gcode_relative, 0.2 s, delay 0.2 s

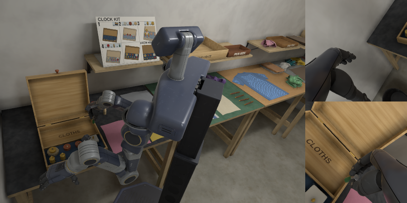R 456 -58 133, 0 0 -100, 92 -40 0, 6, tips 16 34 124, 24 54 125, 7 55 125, -10 43 56, -22 42 51. L 309 382 194, 0 0 -100, -91 -42 0, 96, tips 15 12 123, 21 -106 124, 4 -106 125, -13 -107 122, -28 -104 102. Base. Camera -90 742 996, 21 -78 -59, -92 -36 15

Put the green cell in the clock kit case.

T1 G91 G1 X-4.2 Y38.4 Z0.6 A-0.3 B-0.1 C3.6 S0.0
